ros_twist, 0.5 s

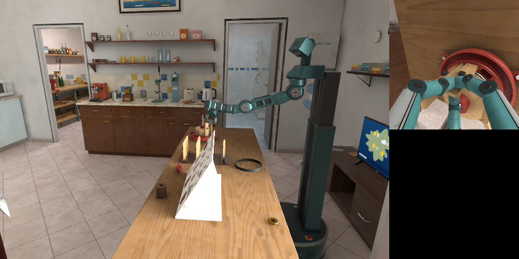R 647 -193 140, 5 -48 -88, 45 79 -41, 4, tips 0 -6 149, 5 3 150, -17 10 152. Base. Camera 503 1736 635, 15 -95 -28, -99 -15 0

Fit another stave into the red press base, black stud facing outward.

twist: {linear: {x: 0.000, y: 0.000, z: 0.002}, angular: {x: 0.00, y: 0.00, z: 0.00}}
gripper: {position: 0.025}
thumb: {thumb_x: 0.000, thumb_y: -0.083, thumb_z: 0.043}
index: {index_x: 0.096, index_y: 0.055, index_z: 0.070}
middle: {middle_x: -0.087, middle_y: 0.050, middle_z: 0.070}
cmd_vel: {linear: {x: 0.000, y: 0.000}, angular: {z: 0.000}}
